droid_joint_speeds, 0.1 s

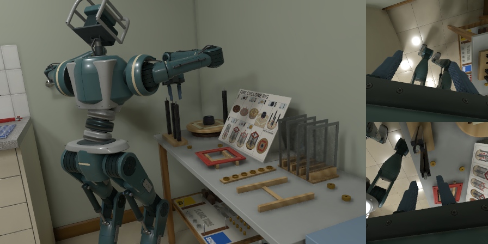R joints 106 54 -96 127 107 -101 27, 318 -219 1009, -14 -15 -98, 72 -69 0, 37. L joints 95 64 -70 121 -75 110 78, 359 266 1070, 0 0 -100, 30 -95 0, 91. Torso joints 378. Base. Camera -1104 -954 1251, 87 43 -23, 43 -90 -8

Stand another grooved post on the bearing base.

[-0.31, 0.00, -0.17, 0.05, -0.40, 0.23, 0.03, 0.66, 0.00, 0.01, 0.00, 0.00, 0.00, 0.00, 0.00, 0.18, 0.000, 0.000, 0.000, 0.00]
